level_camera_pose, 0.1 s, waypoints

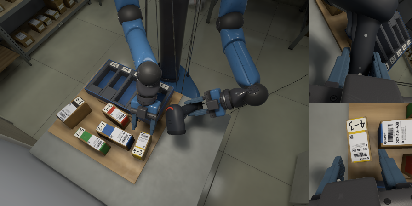R -66 647 233, -15 86 -49, -95 2 32, 60. L 113 629 305, -85 52 5, -26 -51 82, 36. Base. Camera 1604, -3 89 46, 100 4 0
R484662308485586451405502532060 L528657326415552505474449582036 B500500500

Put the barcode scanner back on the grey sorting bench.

R483663305482586453406500535060 L533664325424564502478471593000
